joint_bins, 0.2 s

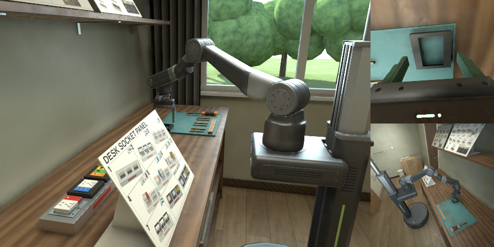R joints 32 77 34 0 69 58, 645 -439 60, 0 1 -100, 100 1 0, 95. Torso joints 520. Base. Camera 215 999 541, 20 -93 -32, -98 -21 0

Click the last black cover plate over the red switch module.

128 130 127 128 126 128 220 128 128 128 128
